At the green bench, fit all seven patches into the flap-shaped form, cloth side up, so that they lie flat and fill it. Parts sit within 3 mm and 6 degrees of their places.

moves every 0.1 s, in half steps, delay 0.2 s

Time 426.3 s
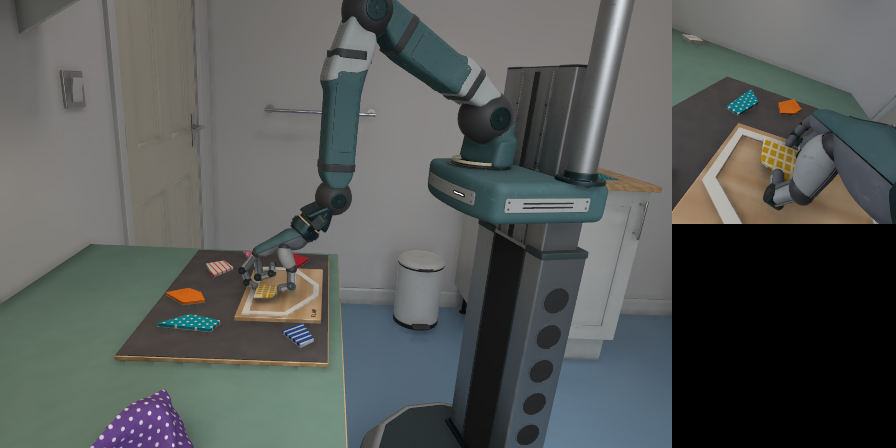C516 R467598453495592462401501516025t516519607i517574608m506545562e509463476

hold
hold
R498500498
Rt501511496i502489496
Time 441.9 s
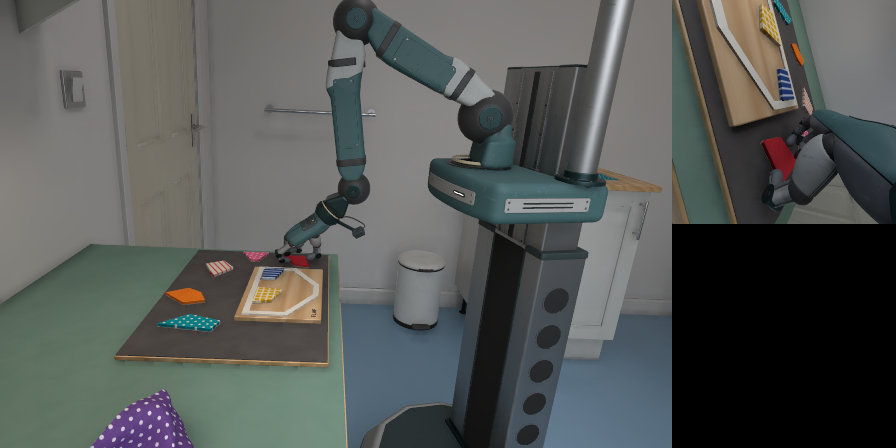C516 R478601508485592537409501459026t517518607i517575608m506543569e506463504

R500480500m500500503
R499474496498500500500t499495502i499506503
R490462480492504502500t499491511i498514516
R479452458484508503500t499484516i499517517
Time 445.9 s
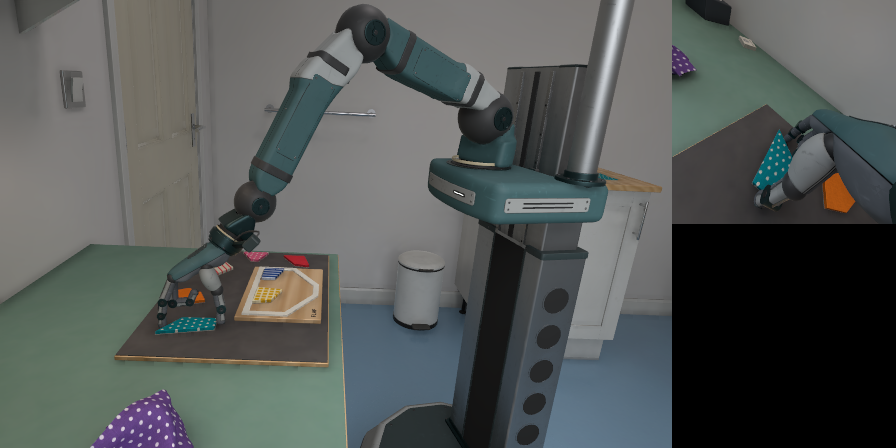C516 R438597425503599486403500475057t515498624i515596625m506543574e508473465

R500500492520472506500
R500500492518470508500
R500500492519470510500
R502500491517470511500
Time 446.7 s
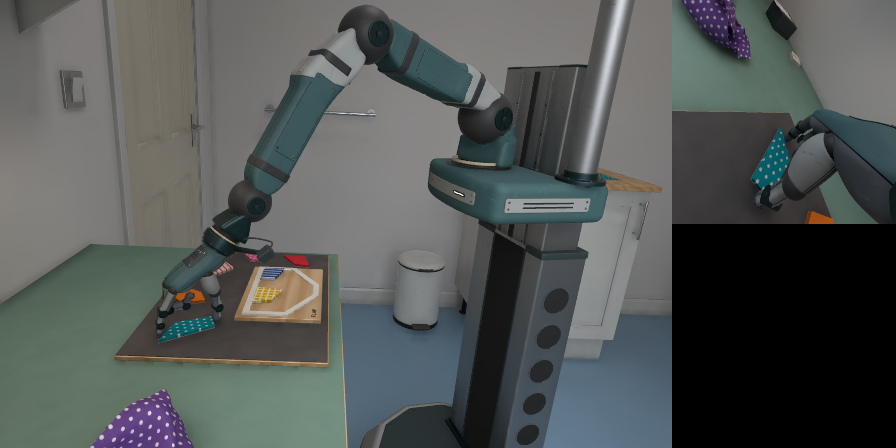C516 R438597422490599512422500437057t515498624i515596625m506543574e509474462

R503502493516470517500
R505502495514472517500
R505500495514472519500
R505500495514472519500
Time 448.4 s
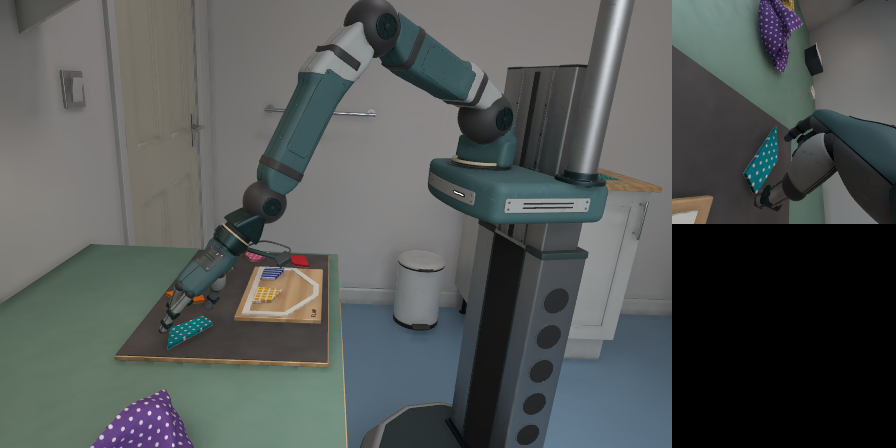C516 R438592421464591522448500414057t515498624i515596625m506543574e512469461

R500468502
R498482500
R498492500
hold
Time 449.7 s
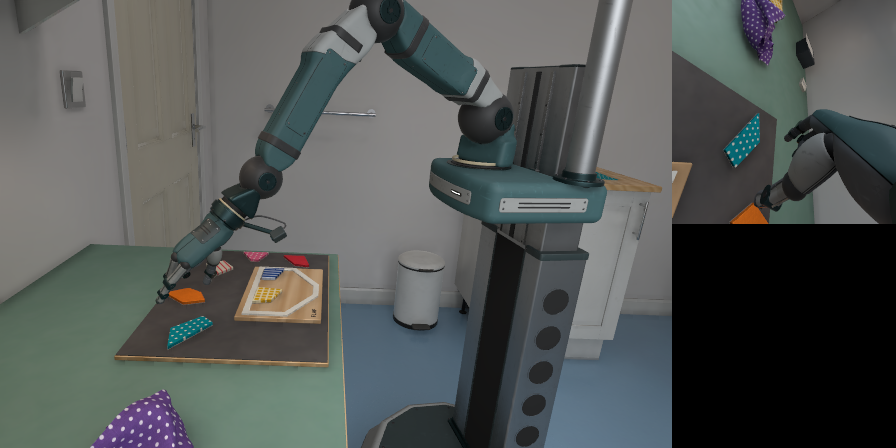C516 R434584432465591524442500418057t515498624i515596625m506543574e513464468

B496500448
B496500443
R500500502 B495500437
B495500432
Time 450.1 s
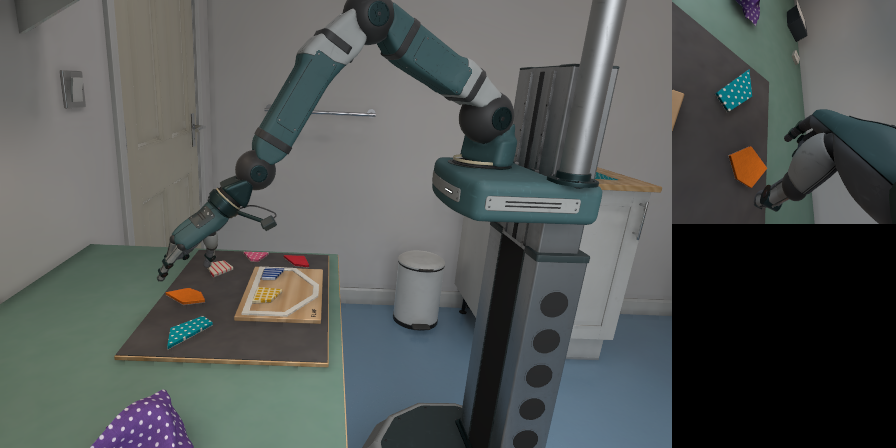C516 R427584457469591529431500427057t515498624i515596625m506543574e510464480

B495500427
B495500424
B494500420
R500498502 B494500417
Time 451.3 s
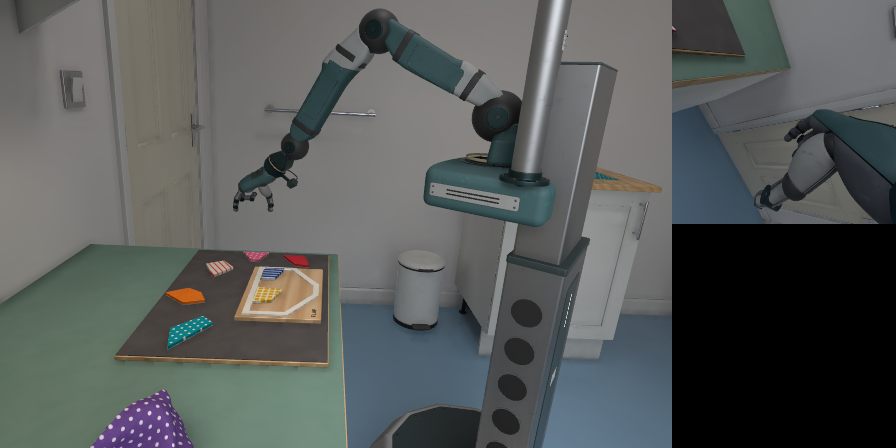C516 R445584575496591542401500490057t515498624i515596625m506543574e523464538

B494501419
B495501423
B495501427
B495501431
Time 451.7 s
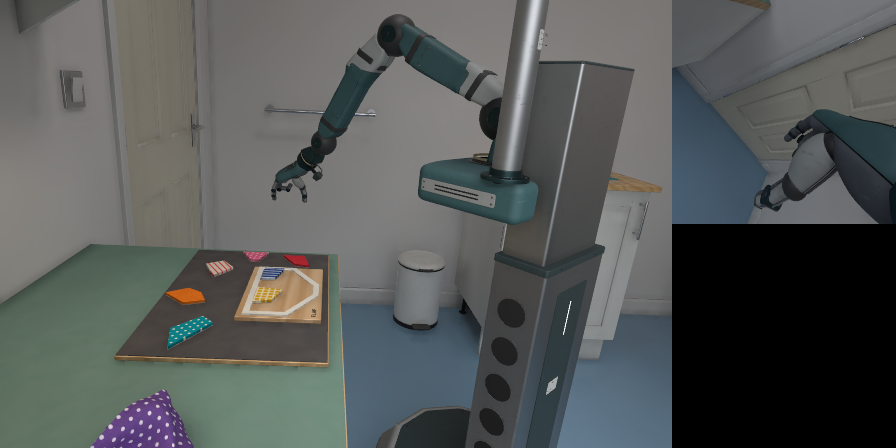C516 R469584608506591542401500514057t515498624i515596625m506543574e536464554

R500500500 B495500436
B496500442
B497500447
R500500500 B497500452
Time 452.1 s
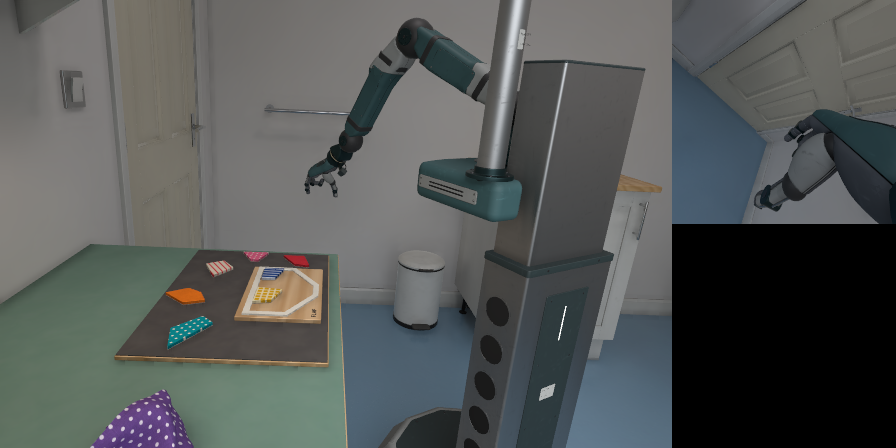C516 R493584630513591540405500532057t515498624i515596625m506543574e549464564

B497500459
B498500466
B498500473
R498500500 B499500480
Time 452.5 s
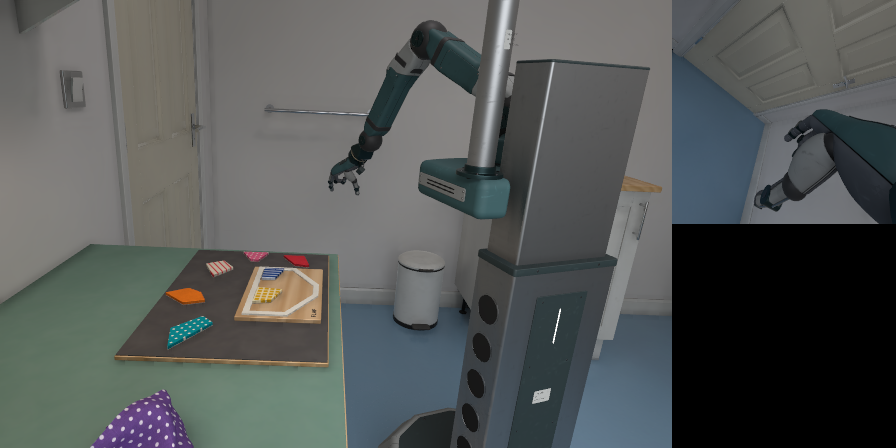C516 R511584642518591538410500543057t515498624i515596625m506543574e558464569

B499500488
R498500498
B505500501
B514500504
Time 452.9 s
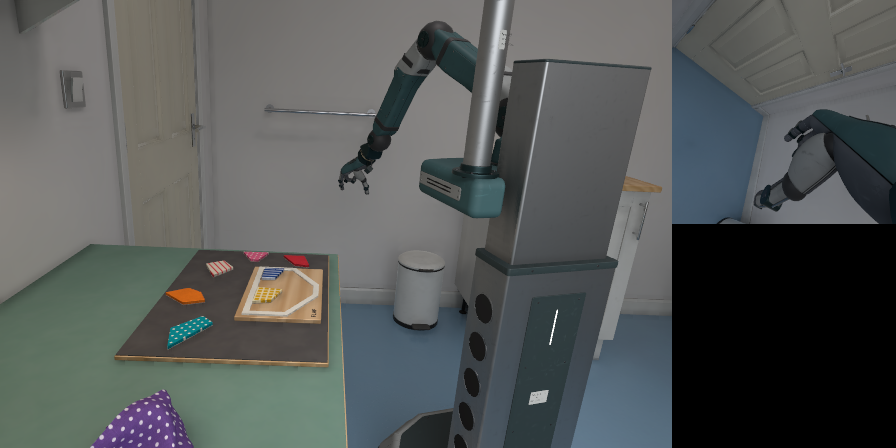C516 R516584645520591537412500547057t515498624i515596625m506543574e561464571

B525500507
R501502504 B535501510
B545501513
B553501514
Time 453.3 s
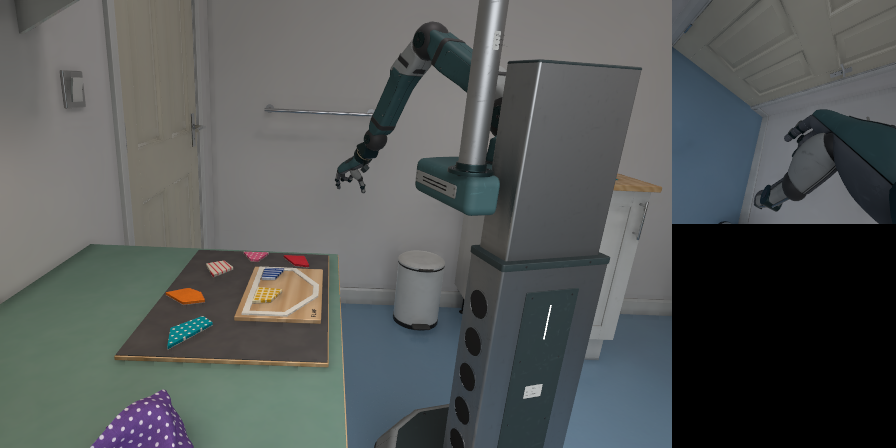C516 R510584652519591538411500545057t515498624i515596625m506543574e557464578

B559501515
B564501518
B568501519
B571501520
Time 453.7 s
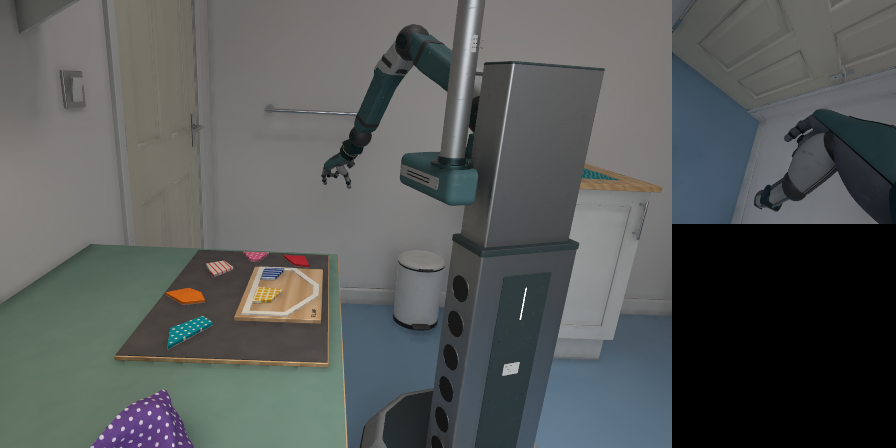C516 R496584670517591539409500541057t515498624i515596625m506543574e546464599

R498502500 B571501521
B570501521
B567501520
B563501518
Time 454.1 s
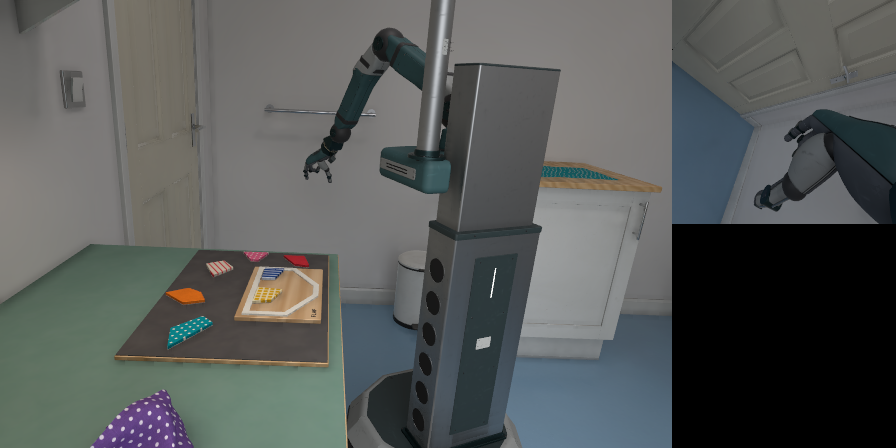C516 R477584691515591540406500535057t515498624i515596625m506543574e531464623

B557501516
R502498500 B550501515
B541501512
B532501509
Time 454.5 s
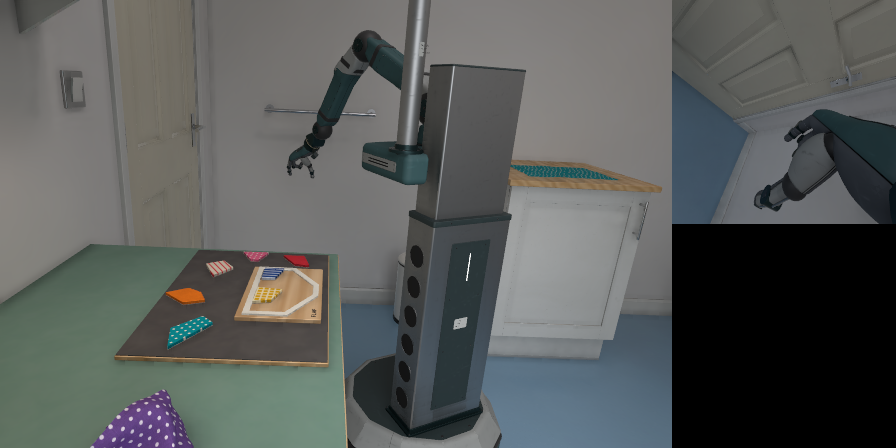C516 R460584708513591540405500531057t515498624i515596625m506543574e517464643

B522500505
B512500502
R502498498 B504500503
B501500508
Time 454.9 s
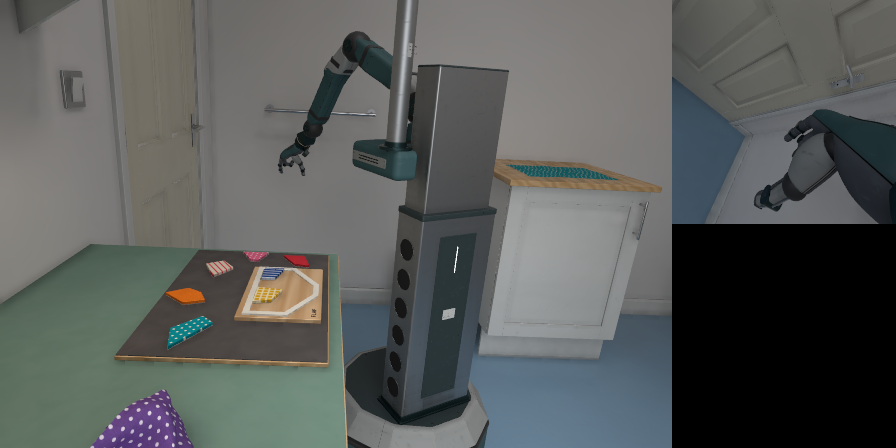C516 R453584715512591540404500529057t515498624i515596625m506543574e511464651

B502500515
B504500522
R498500500 B506501529
B507501535
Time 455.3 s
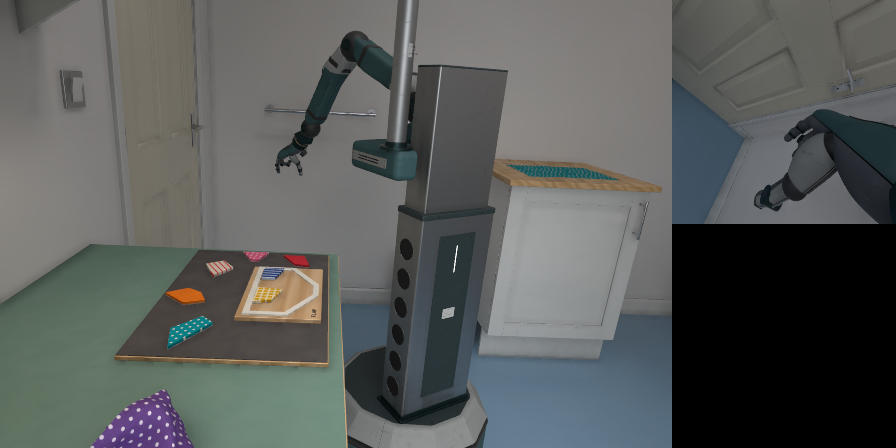C516 R449584712511591541404500526057t515498624i515596625m506543574e510464650

B508501541
R500500500 B509501546
R500500498 B511501552
B512501558
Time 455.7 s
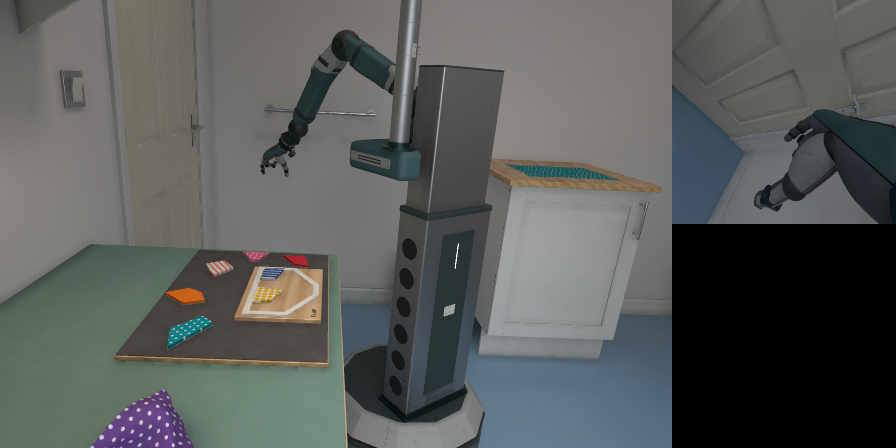C516 R432584699506591542401500514057t515498624i515596625m506543574e500464645

B513501563
B514501568
B515501571
B516502576
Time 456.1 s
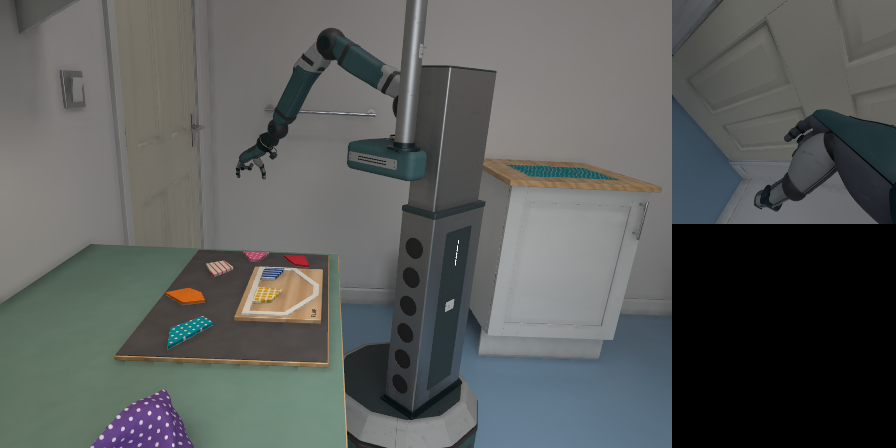C516 R411584677498591542400500496057t515498624i515596625m506543574e487464636

R498500498 B516502579
R500500498500498500500 B517502581
B517502583
R500500500500500500500 B517502584
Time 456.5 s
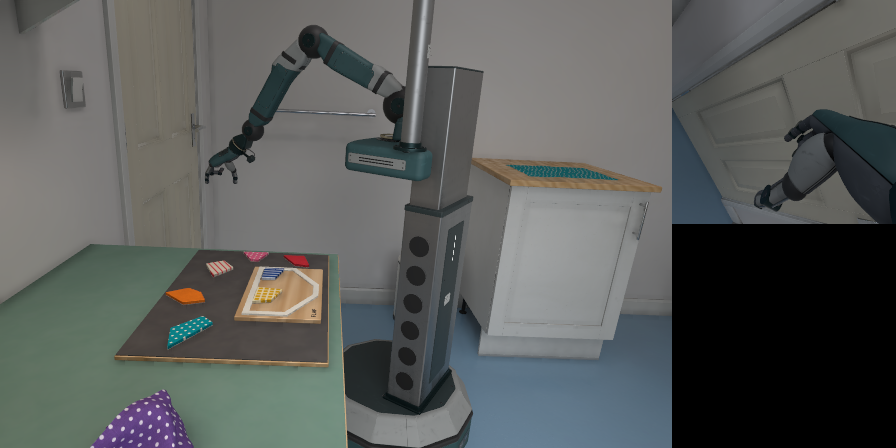C516 R390584643488591541404500473057t515498624i515596625m506543574e474464621

B518502586
B518502588
B518502587
B517502586
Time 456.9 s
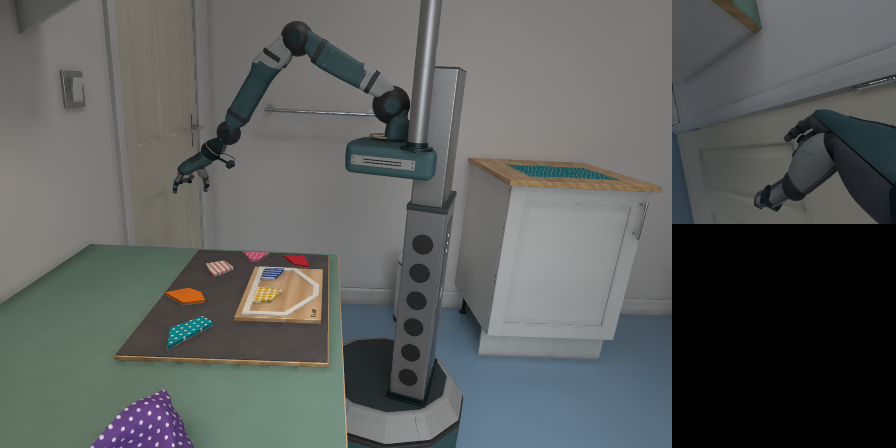C516 R376584603479591536414500449057t515498624i515596625m506543574e463464602

B517502585
B517502584
B517502582
B516502580
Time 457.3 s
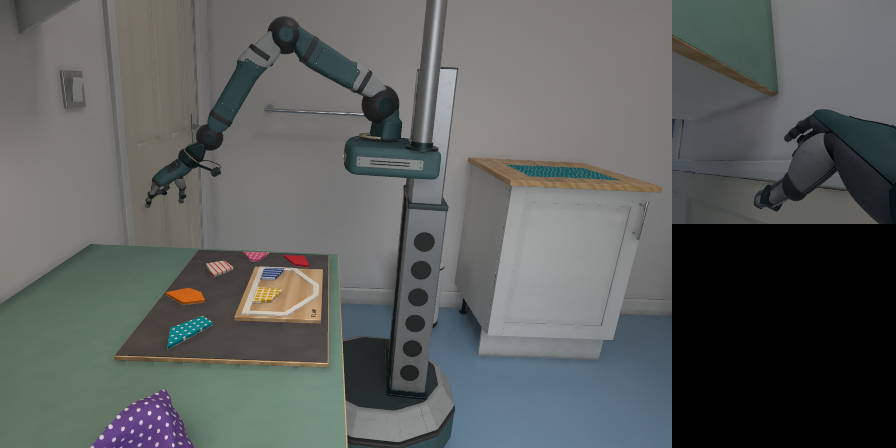C516 R374584560470591530429500430057t515498624i515596625m506543574e458464581

B515502576
B515502572
B514502568
B513502563
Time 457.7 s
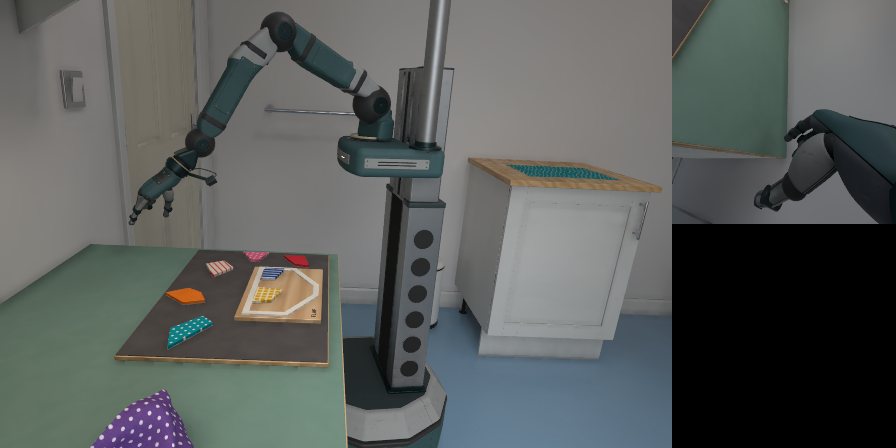C516 R380584522464591522447500415057t515498624i515596625m506543574e458464562

B511502558
B510502552
R500500502 B509502547
B508502542
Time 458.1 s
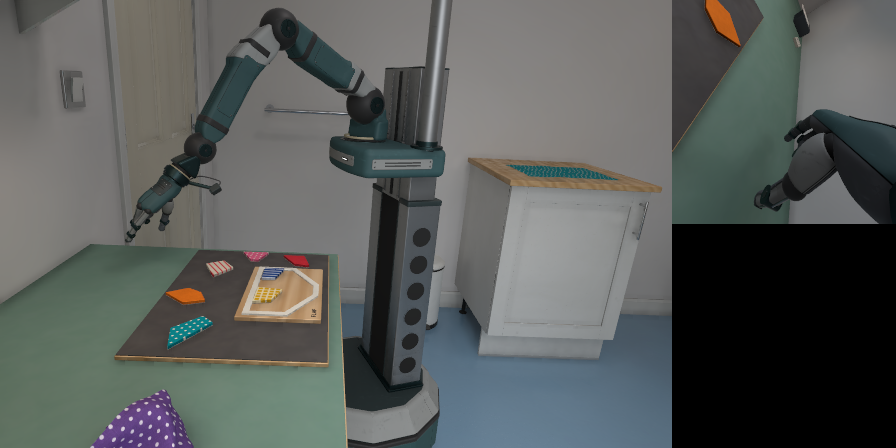C516 R391584495461591516462500407057t515498624i515596625m506543574e460464548

B507502535
R500498500 B505502528
B504502522
R498500500 B502502516
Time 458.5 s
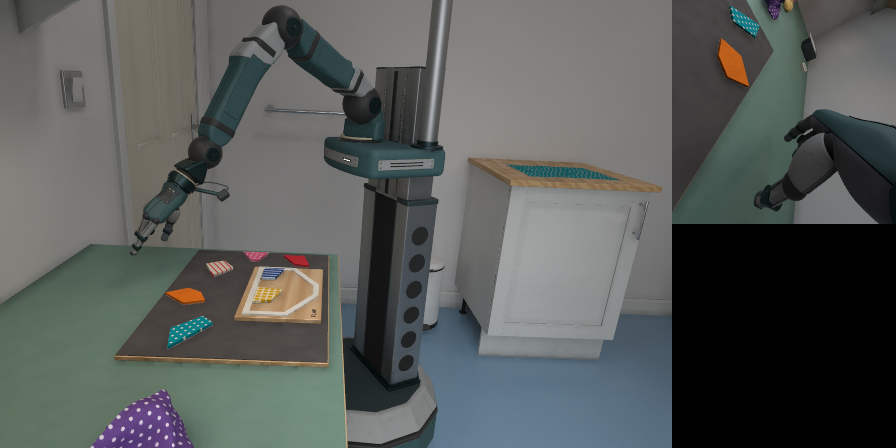C516 R399584480459591512472500404057t515498624i515596625m506543574e463464539

R498500502 B501502509
hold
hold
hold
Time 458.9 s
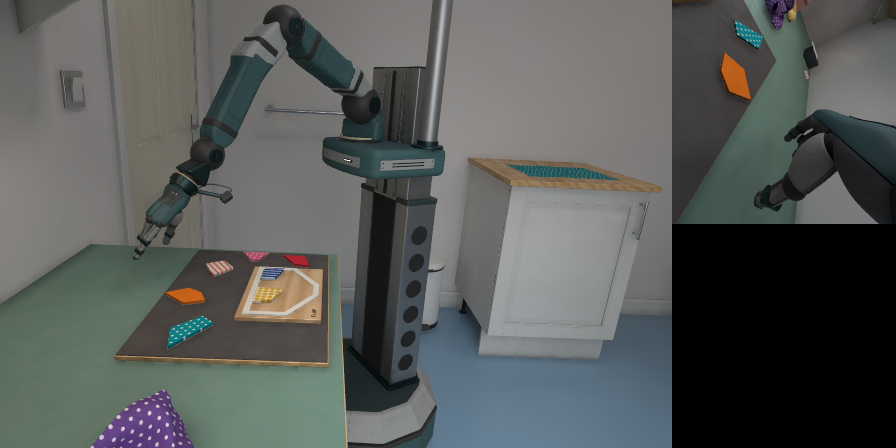C516 R401584477459591511474500403057t515498624i515596625m506543574e464464537

hold
hold
hold
hold
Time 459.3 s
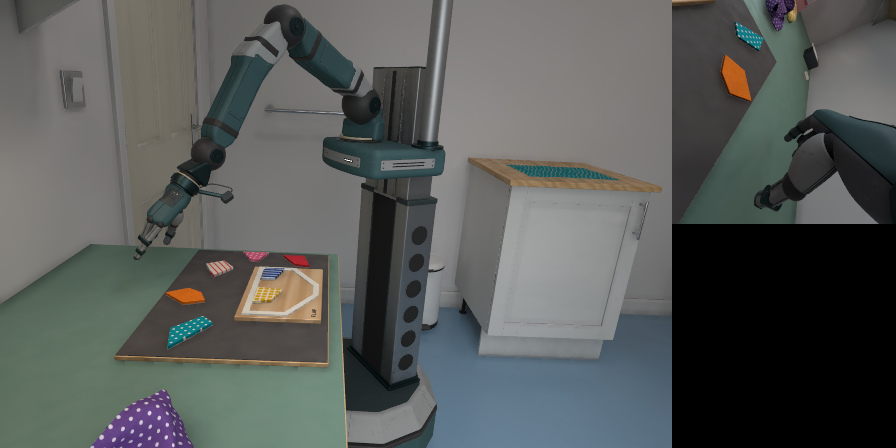C516 R402584476459591511475500403057t515498624i515596625m506543574e464464537

R519486510497506495500t500506500i500493499 B500500500
R540474524491514488500t501511495i500487490
R568470543486522481500t500513487i500487486
R588478557484530475500t501511490i500495496
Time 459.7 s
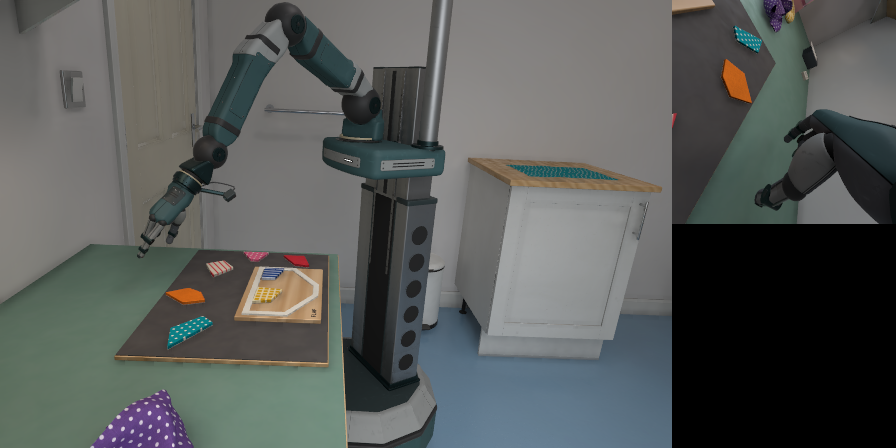C516 R406582479463592510470498405046t515504623i515587623m506543574e466460539

R599492563484534471500t500508499i501493499m500500498
R602506564481534469500t499501496i500498495m500501500
R604524564481536469500t499503495i500498499
R601540562484534471500t500509494i500494500m500500498
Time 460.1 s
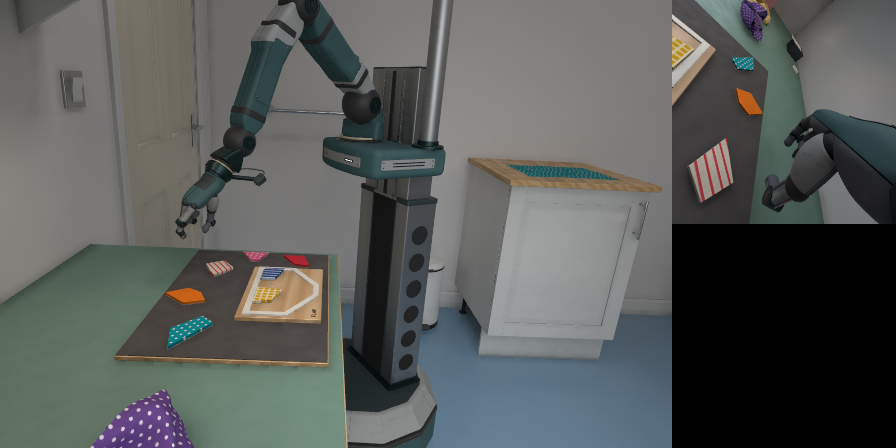C516 R427579491483598504449494414030t516515615i516577614m506543573e473449544

R596554559485532470500t500499500i500500499m500500501
R589562555486530474500t501502501i501495496m500500499
R568558543490522480500t500494498i500505496m500500502
R545546527493514487500t500501498i500501500m500500499
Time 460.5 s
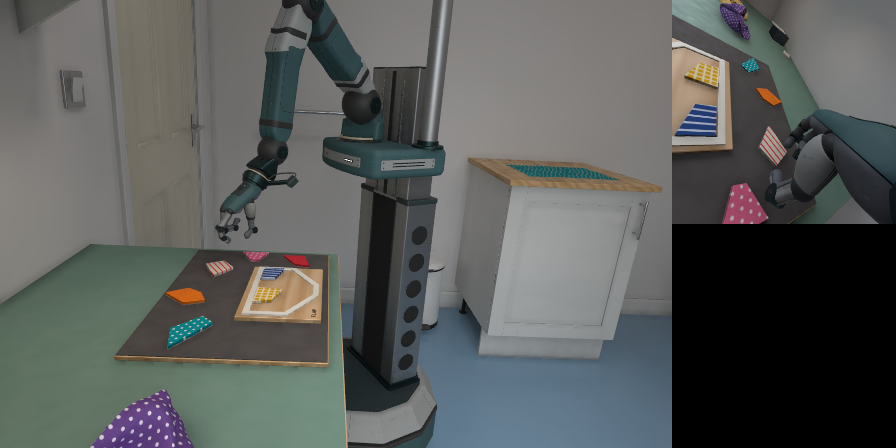C516 R447590503503600494429497430027t515518611i516575612m506544573e474451541

R521526512t499496499i499505500m500500501
R509510504500502498500i500503499
Rt500497500
hold
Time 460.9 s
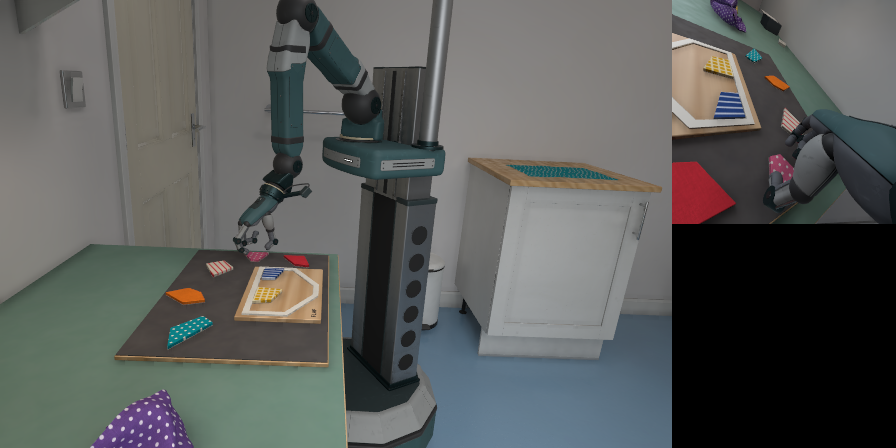C516 R453596507508599490424500434031t515515609i515579610m506544574e472456537

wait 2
R500508500
R500516500
R498520498
R500518500
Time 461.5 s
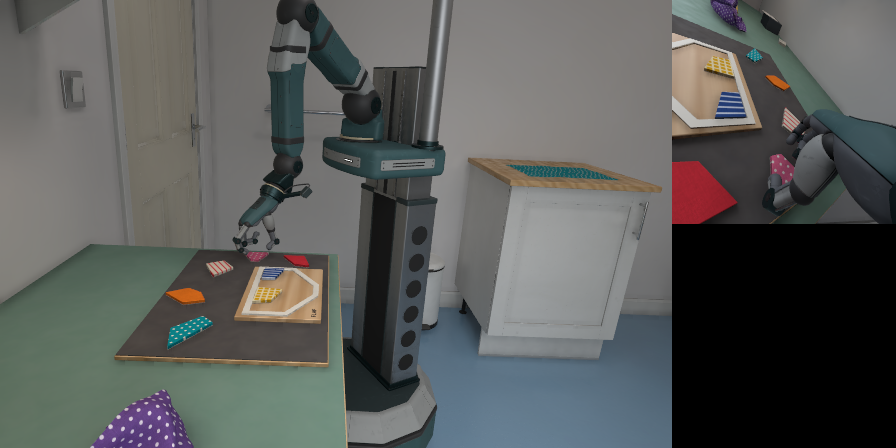C516 R453597507508599490425500434033t515514609i516580610m506544574e471458536

R500514500
R500510500
R495506503505492505500
R489502506510484508500
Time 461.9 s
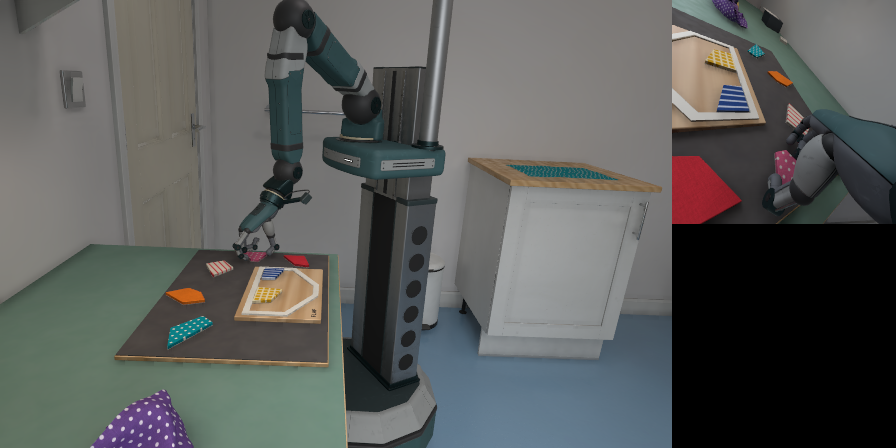C516 R453600506508599490425500434033t515514609i516580610m506544574e470461535

R488500509513480512500
R488498509511480512500
R488498509511480512500
R487500507511480512500
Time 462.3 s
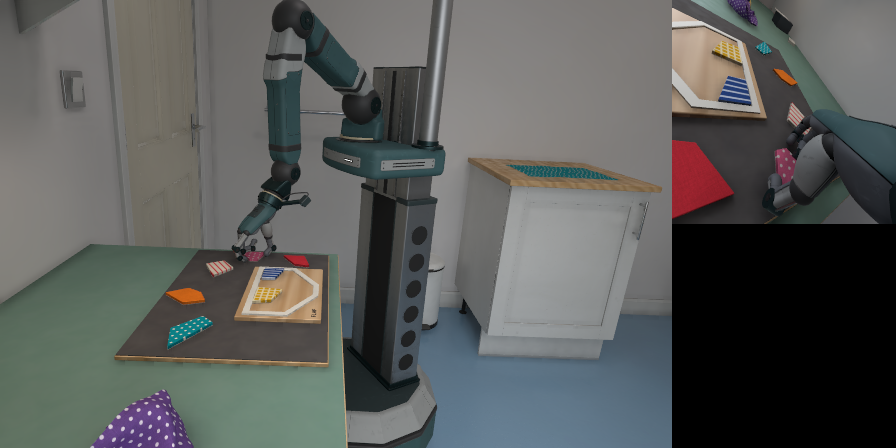C516 R451601508502600498432500426033t515514609i516580610m506544574e469460536

R487500507511480512500
R487500507509480514500
R487500507509480514500
R487500507509480514500
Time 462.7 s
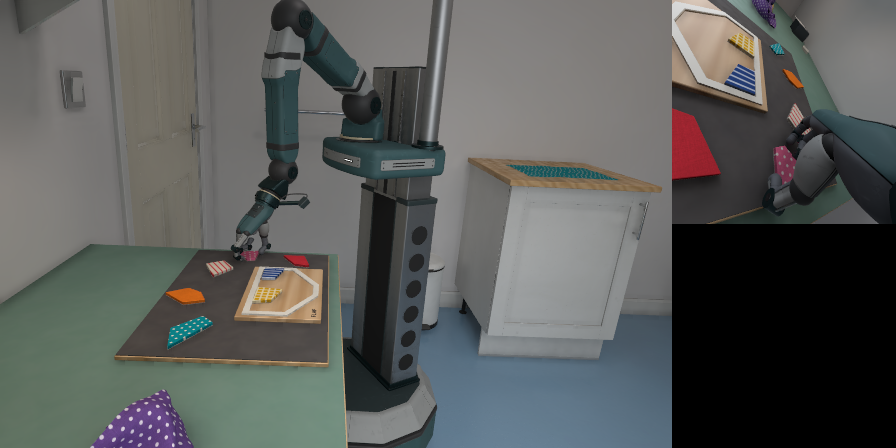C516 R448601510493600505443500418033t515514609i516580610m506544574e468460537

R485500505507480515500
R485500505508482517500
R487500505508480517500
R487500505508482517500
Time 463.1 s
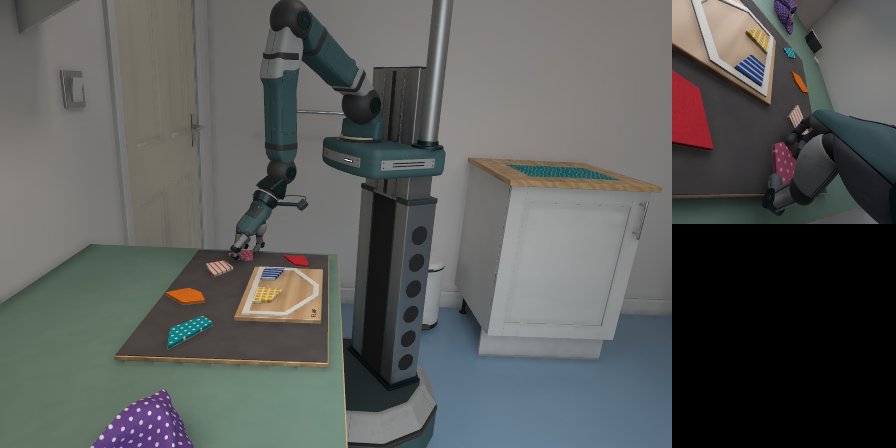C516 R445601511481598509456500410033t515514609i516580610m506544574e467461537

R493500504504488509500
R496500501501496504500
hold
hold
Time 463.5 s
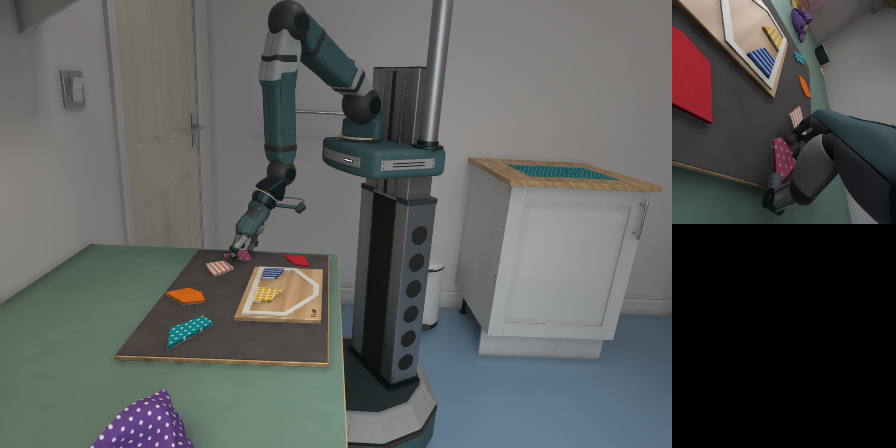C516 R443601512471595511466500406033t515514609i516580610m506544574e467461537

R502498502
R502496502
R502488500
R500484500
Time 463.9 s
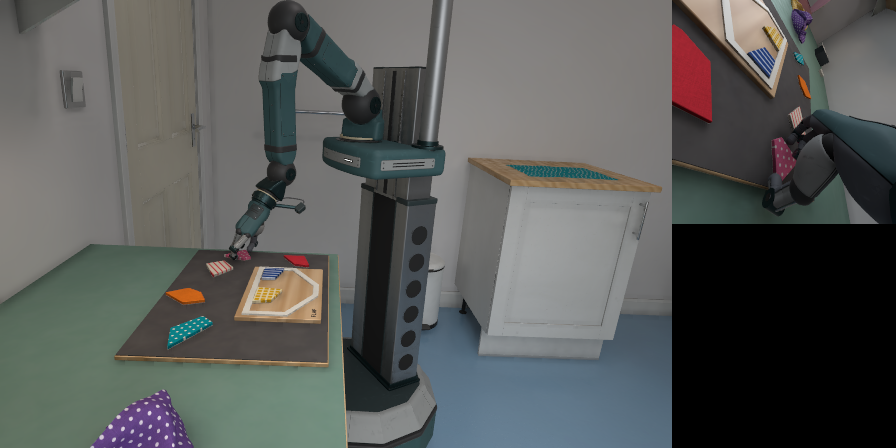C516 R443601512471595510466500406033t515514609i516580610m506544574e467461537

R500478500
R500478502500502498500t500499500i500500501
R498484500494512493500
R495492503486526484500
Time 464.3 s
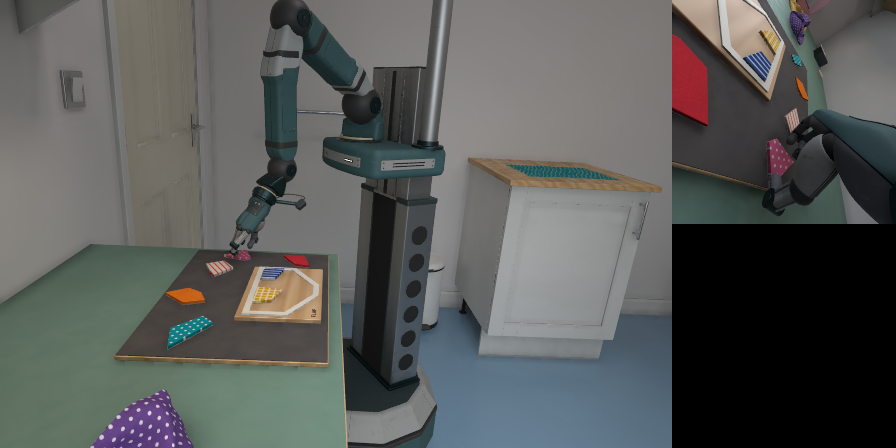C516 R443597512471595510465500406033t515514609i516580610m506544574e469457539

R491494506477546476500
R490496508467562468500
R488498511462568465500
R486500511462568465500
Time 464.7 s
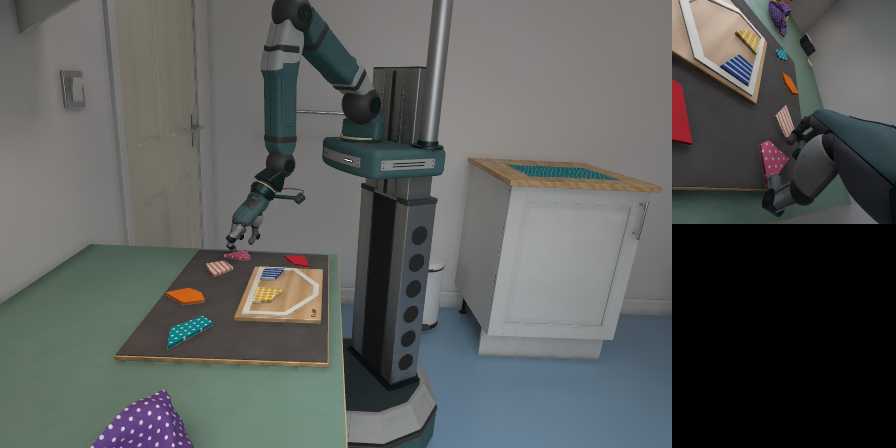C516 R442595512485599503443495418034t515513609i516580611m506544574e467456541

R488502511462566467500
R490504510465560471500
R491504508473544477500
R493504506483530485500
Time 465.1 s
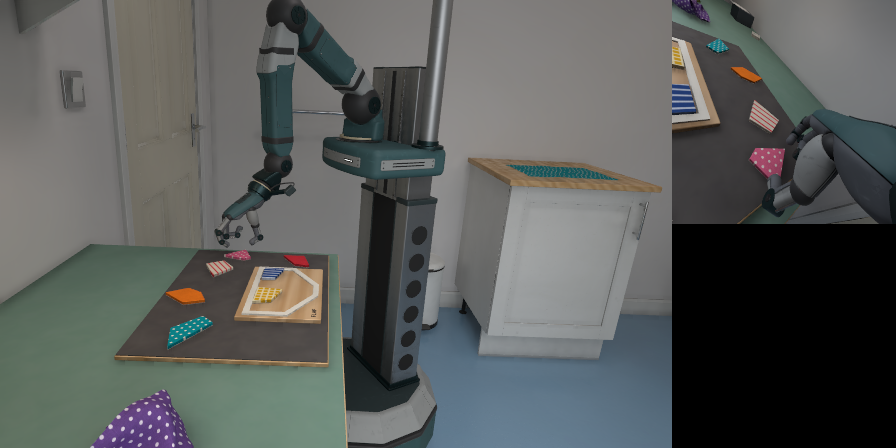C516 R441595513506597478411495455034t515513609i516580611m506544574e463458543

R497502503491514494500
hold
hold
R498508502
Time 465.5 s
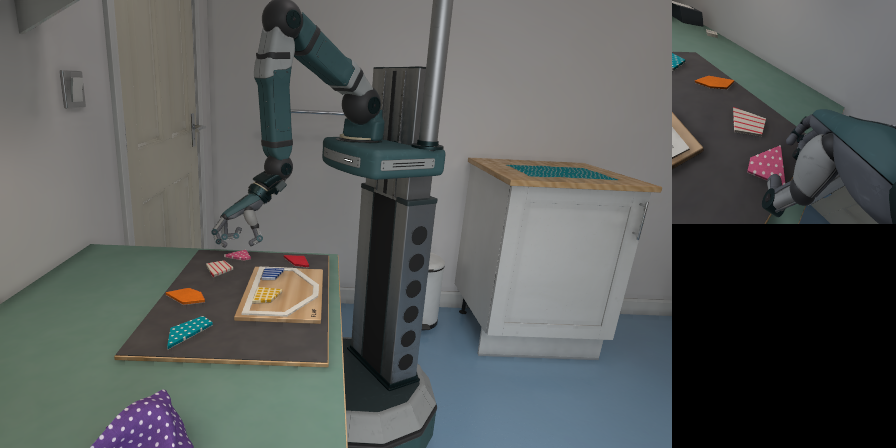C516 R440596513510593465404500473034t515513609i516580611m506544574e462460543

R498516502
R500520500
R500518500
R500516500
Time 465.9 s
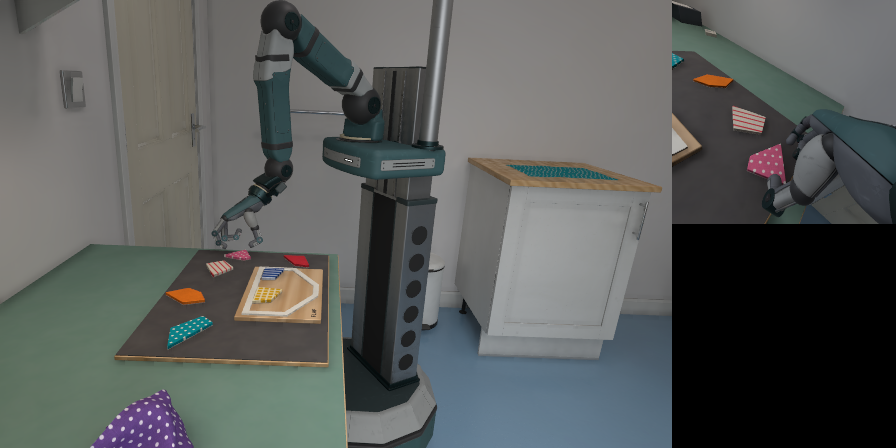C516 R440598514510593465404500473034t515513609i516580611m506544574e461462542

R500510500502498500500
R501506496509490502500
R503500493513482505500
R504498491516478507500
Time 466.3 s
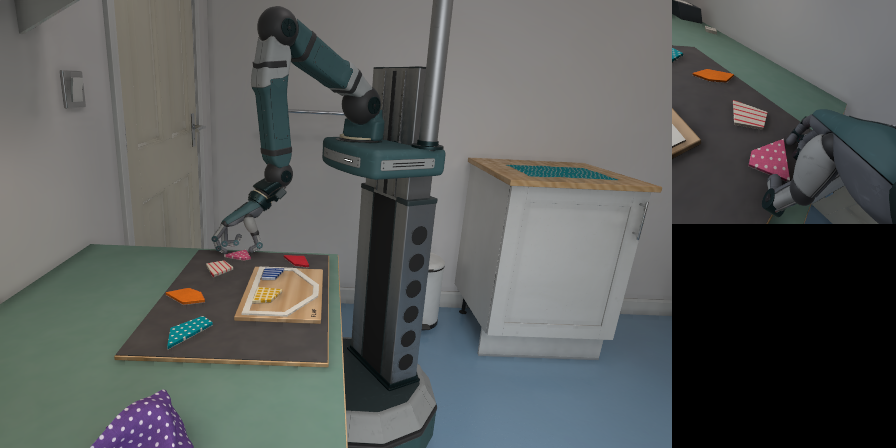C516 R440601513510594467404500472034t515513609i516580611m506544574e460464541

R504498489518476506500
R504500489516476507500
R504500489514478507500
R503500493509486504500
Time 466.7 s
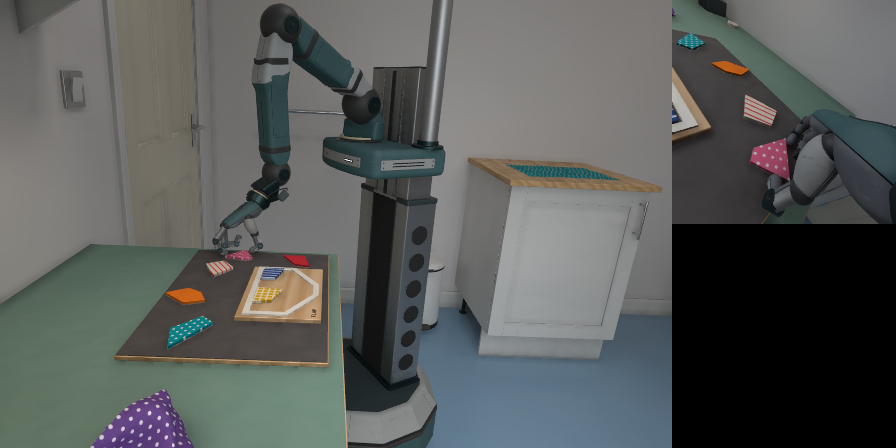C516 R440601512510597479410500456034t515513609i516580611m506544574e462462541

hold
hold
R500498502
R500494502
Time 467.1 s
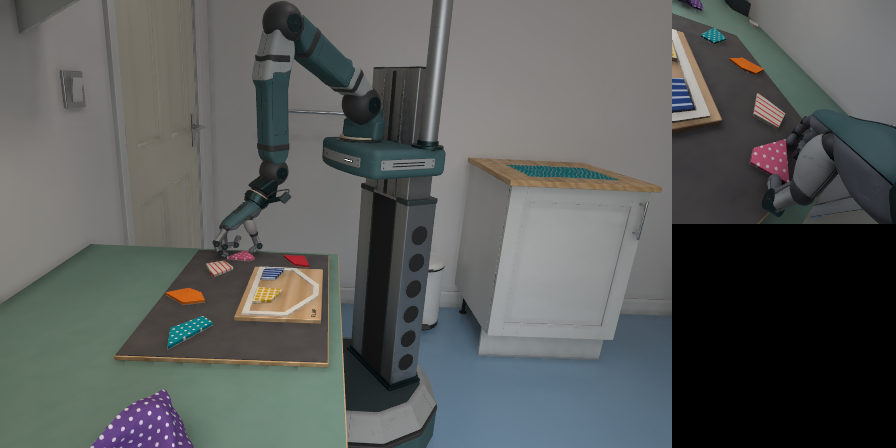C516 R441601511509599485414500449034t515513609i516580611m506544574e463462540

R500488502
R500484502
R500480500
R502478498t501505497i501494497
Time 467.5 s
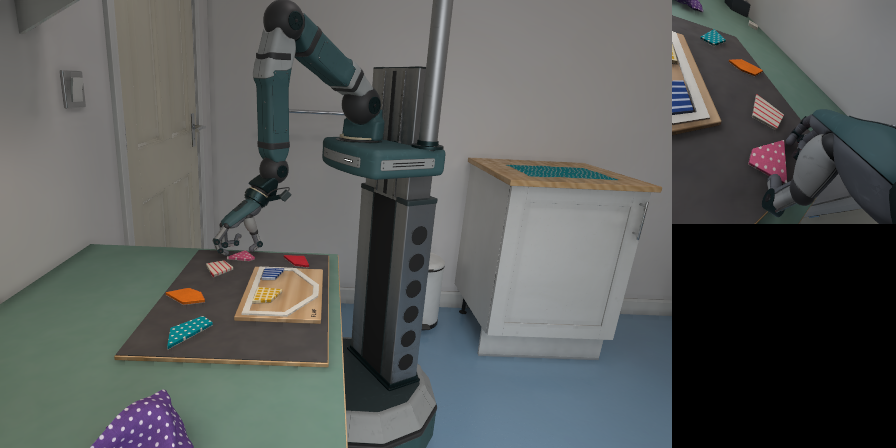C516 R441599511509599485414500449034t515513609i516580611m506544574e464460541

R517482482498498498500t502512497i502488497
R534490466495496497500t501511498
R540500459493494497500t501511499i501489499
R535510464495494497500i500495500
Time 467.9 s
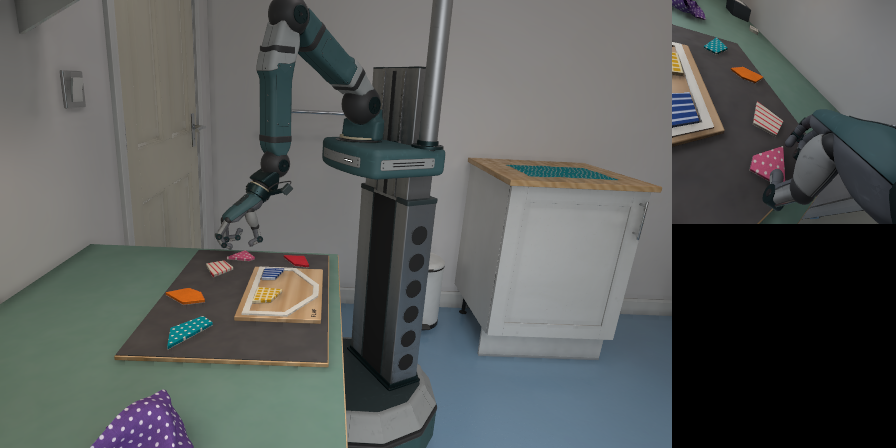C516 R444595508510598484415500448019t517523607i517570608m506544574e467457541

R522510479i501495500
R509504492498500498500t500501500i500499500
Rt500497499i501495498m500500499
Rt500499500i500499500m500500501
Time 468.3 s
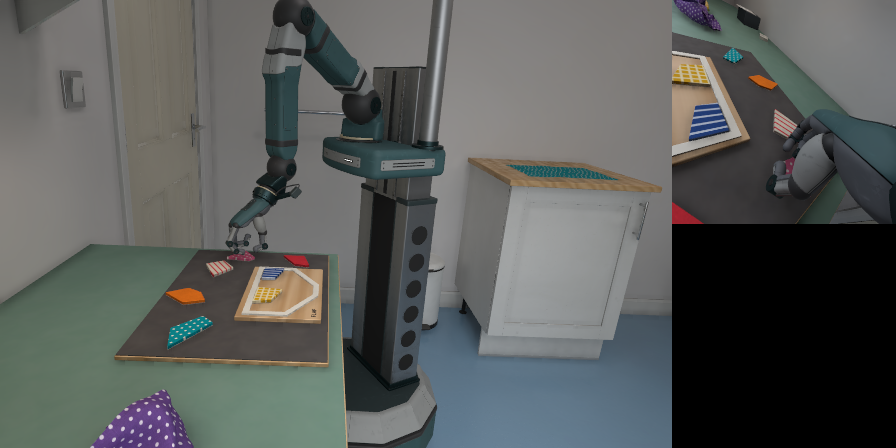C516 R449597503512598481416500446009t517530606i518564608m506544574e470458537

Rt500502499i500497499m500500499
Rt501509497i501493497m500500497
R500502500t500501500i500499500m500500501
R500508500t500500501i499503502m500500502
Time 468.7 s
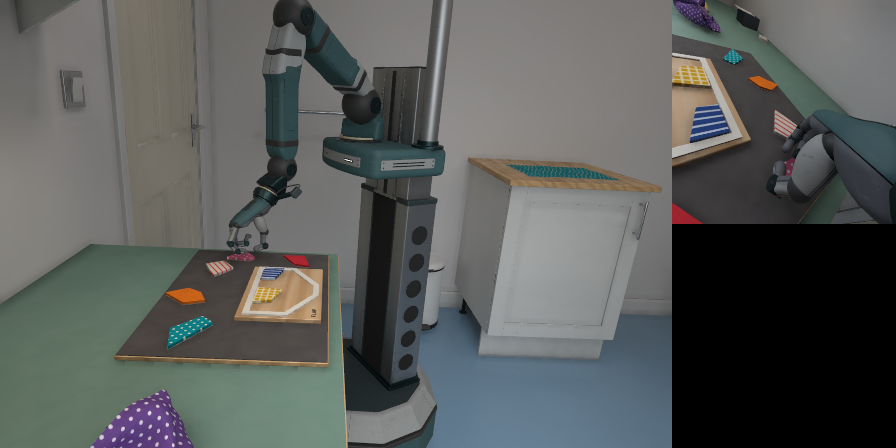C516 R449597503512597481416500446005t517532605i518559606m506544573e470458537

R500514500
R500518500
R500518500
R500516500
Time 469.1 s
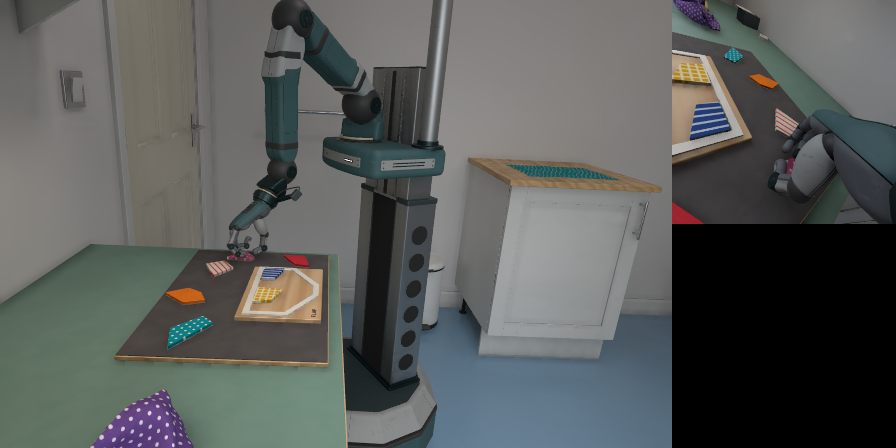C516 R449599503512597481416500446006t517532606i518562608m506544574e469461536

R500512502502498500500
R497506507507492505500
R492500510512486508500
R490498512512482510500
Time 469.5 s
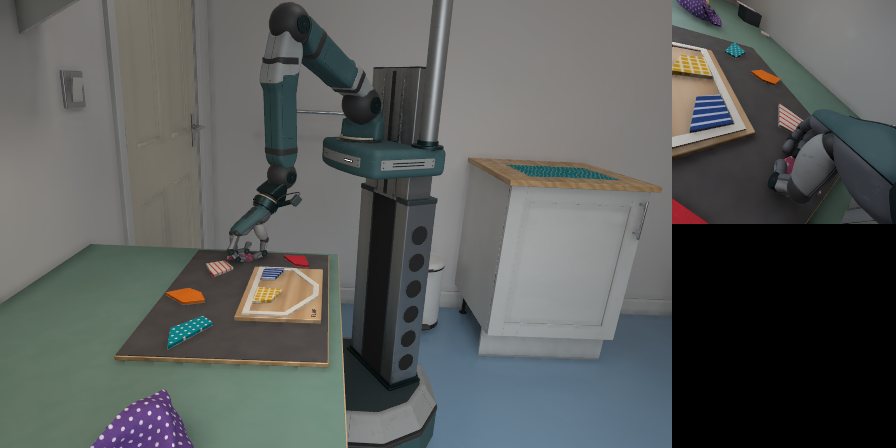C516 R449602504511598483417500444006t517532606i518562608m506544574e468463535

R492498512513480512500
R493500514513480512500
R491500514513482512500
R491500514512482510500
